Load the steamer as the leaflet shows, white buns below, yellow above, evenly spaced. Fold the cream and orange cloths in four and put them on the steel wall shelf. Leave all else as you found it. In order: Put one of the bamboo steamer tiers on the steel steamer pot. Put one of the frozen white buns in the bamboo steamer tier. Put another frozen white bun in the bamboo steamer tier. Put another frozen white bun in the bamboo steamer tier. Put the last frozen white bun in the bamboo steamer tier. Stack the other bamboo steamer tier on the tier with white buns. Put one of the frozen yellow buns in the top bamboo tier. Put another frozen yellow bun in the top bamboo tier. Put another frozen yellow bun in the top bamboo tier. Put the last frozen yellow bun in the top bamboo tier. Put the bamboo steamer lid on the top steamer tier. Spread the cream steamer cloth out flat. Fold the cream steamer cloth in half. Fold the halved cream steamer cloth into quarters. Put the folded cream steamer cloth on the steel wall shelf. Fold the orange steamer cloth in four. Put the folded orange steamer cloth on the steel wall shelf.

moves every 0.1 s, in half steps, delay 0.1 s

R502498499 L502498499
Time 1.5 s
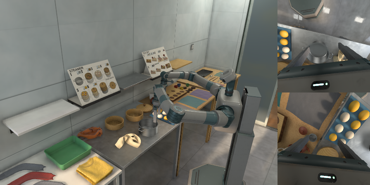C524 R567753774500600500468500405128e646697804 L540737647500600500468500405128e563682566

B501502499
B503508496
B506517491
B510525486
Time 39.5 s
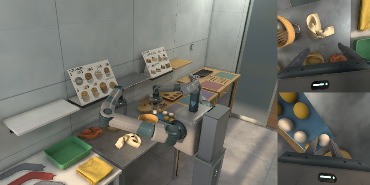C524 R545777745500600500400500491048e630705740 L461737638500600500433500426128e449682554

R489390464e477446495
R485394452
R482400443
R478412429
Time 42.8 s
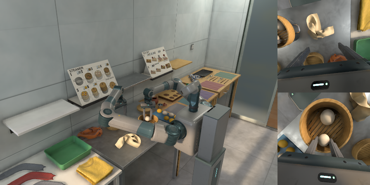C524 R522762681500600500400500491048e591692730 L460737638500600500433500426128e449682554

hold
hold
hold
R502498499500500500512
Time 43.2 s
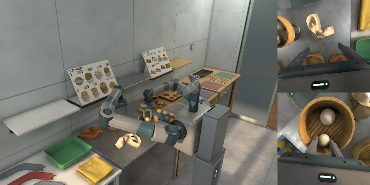C524 R522763681500600500400500491048e591693730 L460737638500600500433500426128e449682554

hold
hold
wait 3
R502486499
R502472499
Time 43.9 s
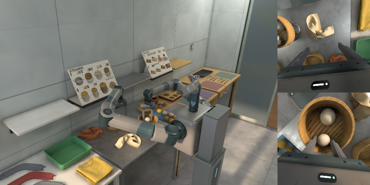C524 R522763681500600500400500491060e591693730 L460737638500600500433500426128e449682554

R502454499
R502444499
R502438499e505462494
R502438499
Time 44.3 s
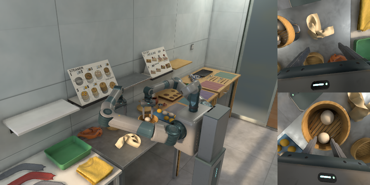C524 R522756681500600500400500491060e591690730 L460737638500600500433500426128e449682554

R501448497
R502460499
R502478499
hold
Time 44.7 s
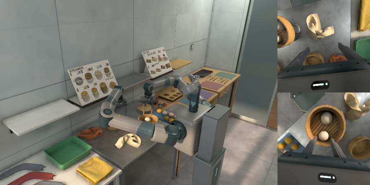C524 R522747681500600500400500491060e592684729 L460737638500600500433500426128e449682554

hold
hold
R516488516500500500510
R527478533500498500500
R538476549500490500500
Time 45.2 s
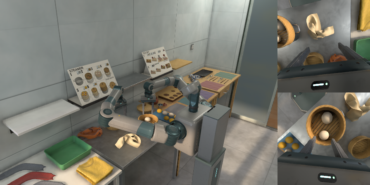C524 R523745683500600500400500491070e594683730 L460737638500600500433500426128e449682554

R542482552500480500500
R538490549500470500500
R532494542500464500500
R530496541500460500500
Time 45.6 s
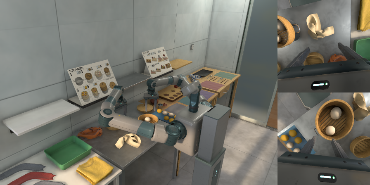C524 R530743692500600500403500476070e604684733 L461737638500600500433500426128e449682554

R532498540500458500500
R535498544500458500500
R535498544500458500500
R535498545500458500500
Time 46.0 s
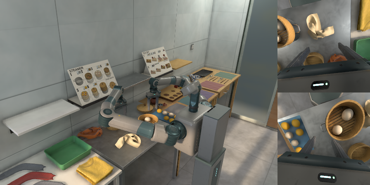C524 R534743699500600500411500455070e609686735 L460737638500600500433500426128e449682554

R535498545502458499500e541510510
R535498545502460499500e543508510
R535498544502460499500e540510508
R535500545500458500500e542514508
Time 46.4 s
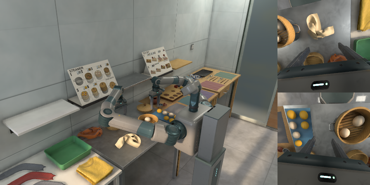C524 R540743707500600500425500434070e618688737 L461737638500600500433500426128e449682554

R533500546500458500500
R533498546500458500500
R535498545500458500500
R535498544500458500500
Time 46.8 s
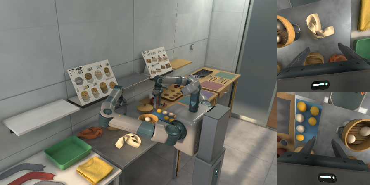C524 R546743715500600499445499417070e626691738 L461737638500600500433500426128e449682554

R535500544502460499500
R533502544502460499500
R533506544502458499500
R537512549500460500500
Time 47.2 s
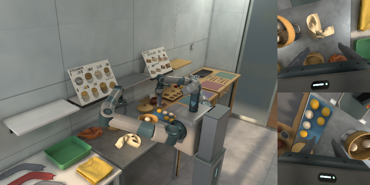C524 R553744724500600500470500404070e635694739 L461737638500600500433500426128e449682554

R540520554500462500500
R550536566500466500500
R557552574502468499500e560528498
R561566579502470499500
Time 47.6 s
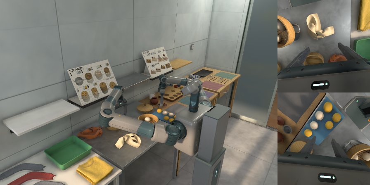C524 R559748733500600499490499401070e641697739 L461737638500600500433500426128e449682554

R558572578502470499500
R548576565500476500500
R537576549502484499500
R522566529
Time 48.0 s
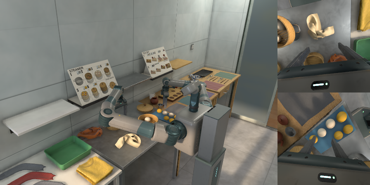C524 R569761746500600499506499400070e652703738 L461737638500600500433500426128e449682554

R510554512
R503532501
hold
R501502497501500502500
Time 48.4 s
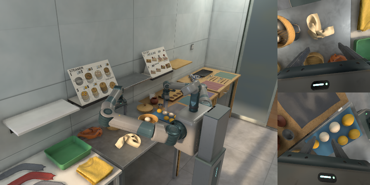C524 R571770749501600500508500400070e655707738 L461737638500600500433500426128e449682554

hold
hold
R499506496
R499518496
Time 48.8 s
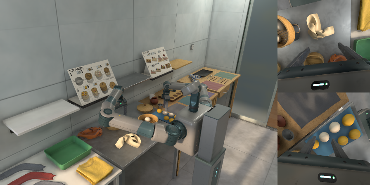C524 R571771749500600500508500400070e655708738 L461737638500600500433500426128e449682554

R499532496
R499540498
R499546496e496510501
R499546496
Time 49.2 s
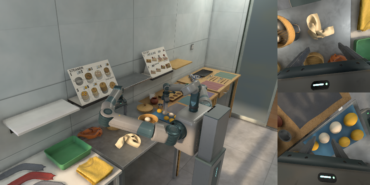C524 R571777749500600500508500400070e655709738 L461737638500600500433500426128e449682554

R499538496
R499526498
R499514498
hold
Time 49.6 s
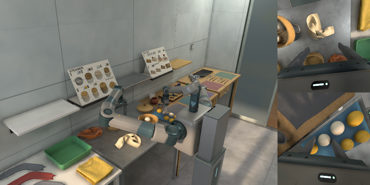C524 R570784749500600500508500400070e655711738 L461737638500600500433500426128e449682554

hold
R501498497
hold
R501498497500498500497
hold
R501498497500500500497
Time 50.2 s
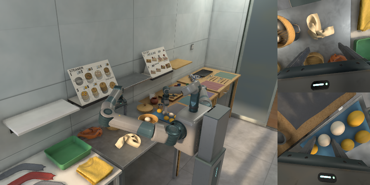C524 R570784749500600500509500400067e655712738 L461737638500600500433500426128e449682554

hold
R501498497500500500497
hold
R501498497500500500497
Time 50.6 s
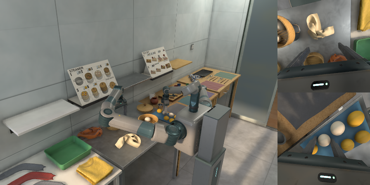C524 R570784749500600500509500400061e655712738 L461737638500600500433500426128e449682554

hold
R499498498500500500497
hold
R499498498500500500497
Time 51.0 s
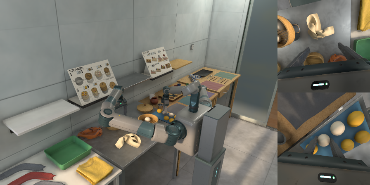C524 R570784749500600500509500400055e655712738 L461737638500600500433500426128e449682554

hold
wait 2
R501498497500500500497
R501498497500500500496
R501498497500500500509
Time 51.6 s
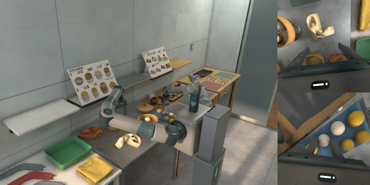C524 R570784749500600500509500400050e655712738 L461737638500600500433500426128e449682554

R501498497500500500497
R501498497500500500496
R501498497500500500509
R501498497500500500497
hold
R499498498500500500496
R499498498500500500509
R499498498500500500497
R499498498500500500496
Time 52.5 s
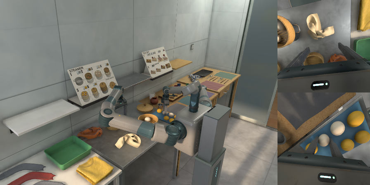C524 R570784749500600500509500400048e655712738 L461737638500600500433500426128e449682554

R501498497500500500509
R501498497500500500497
hold
R501494497500500500496
R501476497500500500509
R499452498502500499497
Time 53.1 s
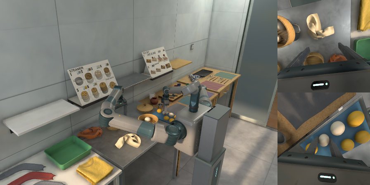C524 R571784749500600500509500400046e655711738 L461737638500600500433500426128e449682554

R496422495502500499496
R492400488502500499509
R483394474500500500497
R473396460
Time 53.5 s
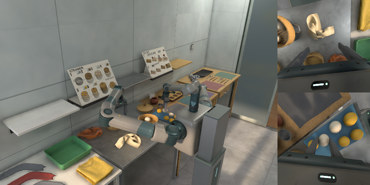C524 R570773748500600500509500400045e655708738 L461737638500600500433500426128e449682554

R465404448500500500496e456458506
R458410440500500500509
R454416433500500500509
R450426428
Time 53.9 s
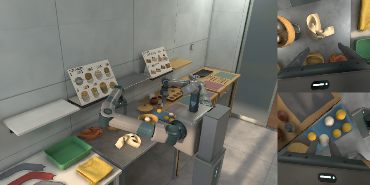C524 R564756741500600501509501400044e649701739 L461737638500600500433500426128e449682554

R444440421
R439454414
R436472409e415474497
R434486405
